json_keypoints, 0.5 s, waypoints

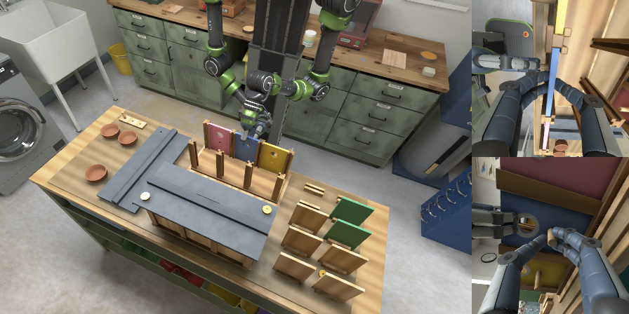R 351 71 97, 100 -2 -4, -5 -34 -94, 4, tips 0 -11 145, 12 11 147, -12 9 146. L 391 69 171, 0 0 -100, 100 0 0, 1, tips 0 10 144, 12 -8 145, -12 -8 145. Base. Camera 1062 286 936, -58 -23 -78, -41 91 4
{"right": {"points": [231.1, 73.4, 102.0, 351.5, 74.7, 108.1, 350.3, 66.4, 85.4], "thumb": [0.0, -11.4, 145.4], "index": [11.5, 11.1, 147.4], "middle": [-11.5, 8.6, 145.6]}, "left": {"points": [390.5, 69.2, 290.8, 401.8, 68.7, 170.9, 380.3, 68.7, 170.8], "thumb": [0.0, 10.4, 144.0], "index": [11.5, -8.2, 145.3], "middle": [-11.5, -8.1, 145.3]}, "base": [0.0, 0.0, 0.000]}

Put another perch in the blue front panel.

{"right": {"points": [233.5, 73.1, 100.6, 353.9, 75.3, 108.6, 352.9, 66.5, 84.3], "thumb": [0.0, -13.4, 145.3], "index": [11.5, 13.1, 147.4], "middle": [-11.5, 10.6, 145.5]}, "left": {"points": [390.5, 68.4, 284.8, 400.9, 68.7, 164.9, 380.9, 68.9, 164.8], "thumb": [0.0, -18.6, 126.2], "index": [11.5, 12.0, 135.3], "middle": [-11.5, 14.1, 134.0]}, "base": [0.1, 0.1, 0.000]}
